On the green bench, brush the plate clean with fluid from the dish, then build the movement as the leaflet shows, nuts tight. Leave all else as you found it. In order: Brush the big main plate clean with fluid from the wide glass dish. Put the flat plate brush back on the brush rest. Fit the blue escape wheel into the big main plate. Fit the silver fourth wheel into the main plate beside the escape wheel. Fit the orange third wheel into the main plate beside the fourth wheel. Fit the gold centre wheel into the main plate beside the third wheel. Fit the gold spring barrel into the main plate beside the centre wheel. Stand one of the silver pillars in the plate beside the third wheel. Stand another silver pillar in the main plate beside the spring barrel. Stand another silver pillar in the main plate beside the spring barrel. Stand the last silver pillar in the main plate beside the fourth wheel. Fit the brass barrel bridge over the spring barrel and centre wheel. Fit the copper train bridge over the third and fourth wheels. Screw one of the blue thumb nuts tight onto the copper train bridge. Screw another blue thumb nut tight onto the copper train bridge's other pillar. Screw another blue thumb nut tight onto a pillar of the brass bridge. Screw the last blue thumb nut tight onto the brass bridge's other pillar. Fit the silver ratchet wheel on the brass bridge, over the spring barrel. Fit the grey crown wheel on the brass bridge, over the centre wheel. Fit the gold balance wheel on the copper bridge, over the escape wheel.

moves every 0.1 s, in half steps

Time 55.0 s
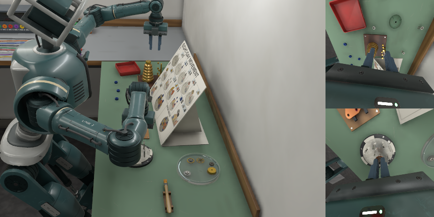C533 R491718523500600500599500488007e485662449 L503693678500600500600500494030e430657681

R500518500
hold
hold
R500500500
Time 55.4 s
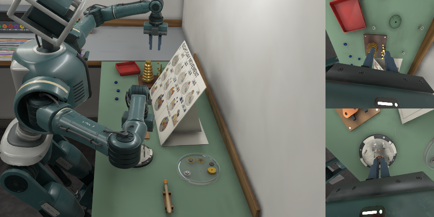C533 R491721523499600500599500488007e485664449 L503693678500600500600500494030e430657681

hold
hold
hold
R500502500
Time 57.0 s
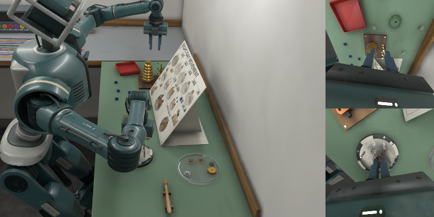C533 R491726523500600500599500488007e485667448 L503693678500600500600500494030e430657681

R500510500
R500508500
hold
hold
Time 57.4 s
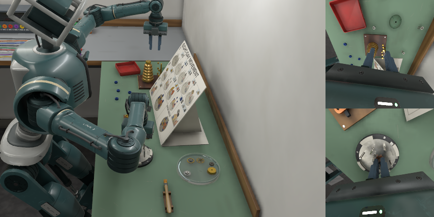C533 R491728523500600500599500488007e485667448 L503693678500600500600500494030e430657681

R500500500
hold
hold
hold
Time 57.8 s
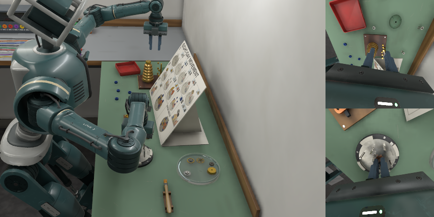C533 R491728523500600500599500488007e485667448 L503693678500600500600500494030e430657681

R500500500500500500510
R500500500500500500508
hold
hold
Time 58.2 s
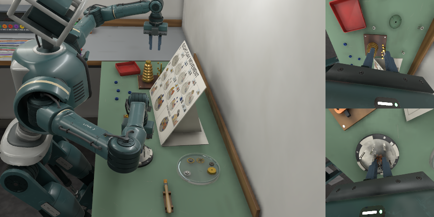C533 R491728523500600500599500488015e485667448 L503693678500600500600500494030e430657681

R500496500
R500486500
R500472500
R500460500
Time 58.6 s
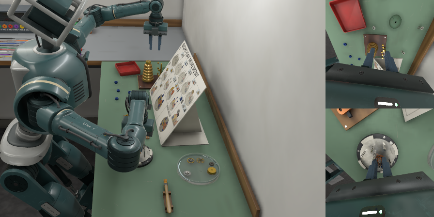C533 R491724523500600500599500488015e485666448 L503693678500600500600500494030e430657681

R501458499500498500500
R503468497500494500500
R506480497500490500500
R511488498500486500500
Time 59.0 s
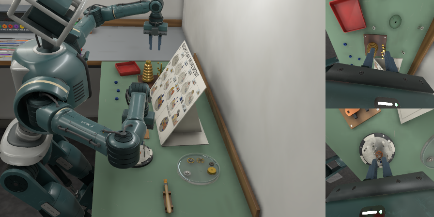C533 R491717522500600500600500492015e485662448 L503693678500600500600500494030e430657681

R517490495500480500500
R523492492500476500500
R527494491500472500504
R532498490500468500500
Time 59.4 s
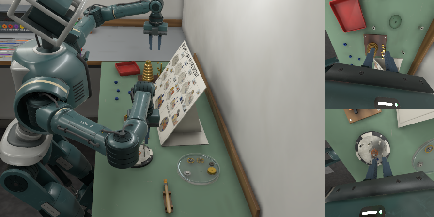C533 R496715521500600500599500510019e484662447 L503693678500600500600500494030e430657681

R541498489500462500500
R559500487500452500500
R574502486499442499500
R584506488500434497500
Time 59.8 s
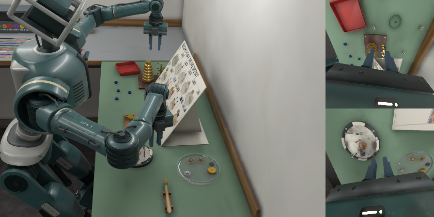C533 R509715518500600500590500544019e484662447 L503693678500600500600500494030e430657681

R592508488501430499500e513500518
R595512491500430500500e519500526
R594514495500432500500e523500536
R589516502501434499500e521508540
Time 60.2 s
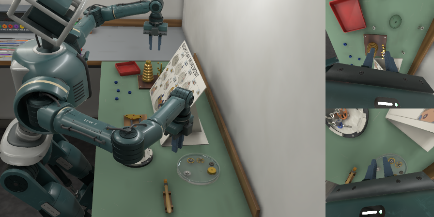C533 R529718516499600500555501583019e488663453 L503694678500600500600500494030e430657681

R580516505501438499500e522508545
R561516507500450497500
R544516509500460497500
R532516508501466499500
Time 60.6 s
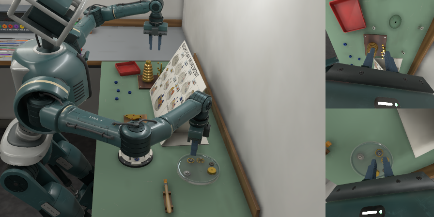C533 R544721517500600500519500598019e492664462 L503693678500600500600500494030e430657681

R527518508500474500500
R518518508499480499500
R512516508500486497500
R506510503501494499500
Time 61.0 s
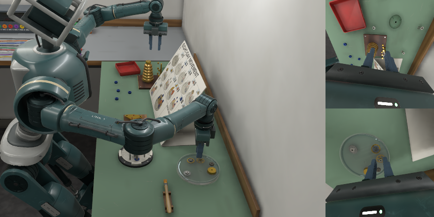C533 R548725518500600500503500600019e494666466 L503693678500600500600500494030e430657681

R501506501
R500502500500500500500
hold
R500500500
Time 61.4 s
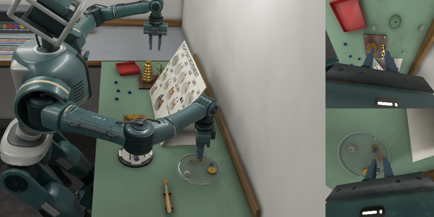C533 R548726518500600500502500600019e494667467 L503693678500600500600500494030e430657681

hold
hold
R508508500
R514518501
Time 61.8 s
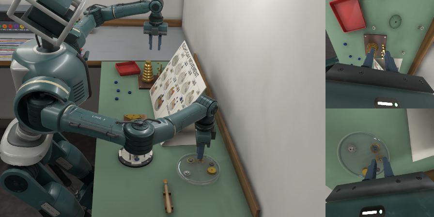C533 R549726518500600500502500600019e494667467 L503693678500600500600500494030e430657681

R510526502
R503526500
R500516500
R500508500
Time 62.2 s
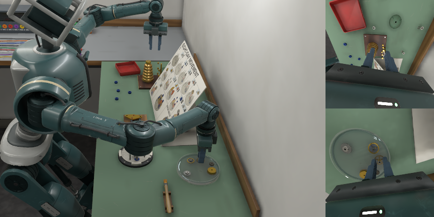C533 R550731518500600500502500600019e494669469 L503693678500600500600500494030e430657681

hold
hold
R500500500500500500481
hold
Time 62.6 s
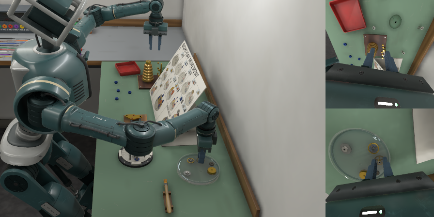C533 R550732518500600500502500600014e494669469 L503693678500600500600500494030e430657681

hold
hold
hold
hold
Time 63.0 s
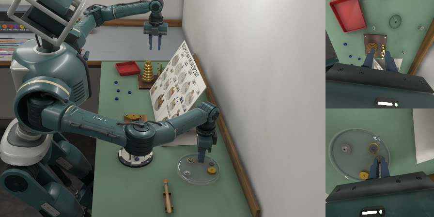C533 R550732518500600500502500600008e494669469 L503693678500600500600500494030e430657681

R500488500
R500476500
R500468500
R499470499
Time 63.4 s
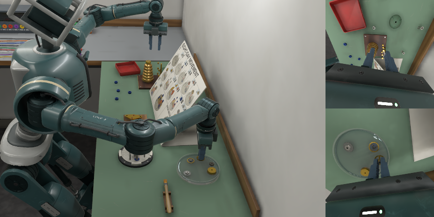C533 R550727518500600500502500600008e494668468 L503693678500600500600500494030e430657681

R489472497500504500500
R475474493500510500500
R450472487499520501500
R426470484499530501500
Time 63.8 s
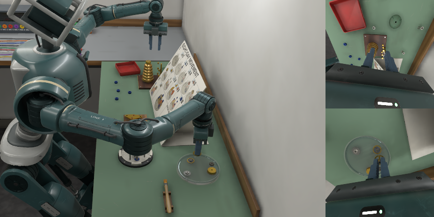C533 R546722517501600500508500600008e493665463 L503693678500600500600500494030e430657681

R410470488500540500500
R402472498500550500500
R400476513500558503500
R401480526500562503500
